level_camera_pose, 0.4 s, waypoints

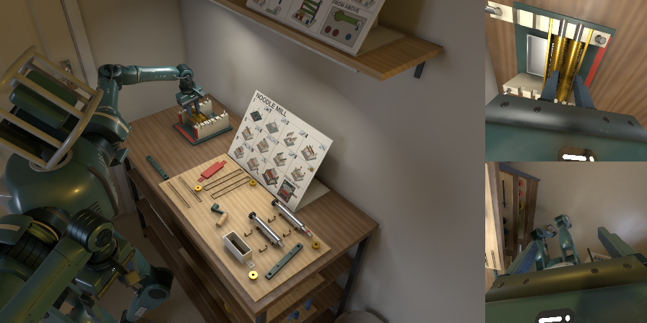R -271 740 431, -1 100 0, -39 0 -92, 110. L -220 954 1434, 10 99 7, -80 13 -59, 28. Base. Camera 1854, 0 65 76, 100 0 0
R432685358499600500461500408110 L445738608510599507420513441028 B500500500

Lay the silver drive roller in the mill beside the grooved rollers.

L445738608510599507420513441036
